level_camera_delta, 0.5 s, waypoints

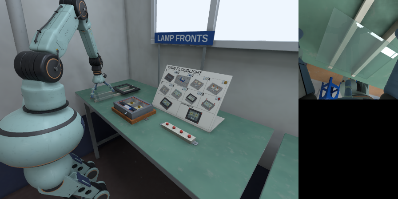R -392 413 1048, -1 100 1, 66 1 -75, 142, tips 0 -97 137, 86 50 136, -85 49 136. Base. Camera 450, 0 41 91, 100 1 0

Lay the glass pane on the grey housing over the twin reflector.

R498518500500499499499t500504502i493496505m505497504 B500500500
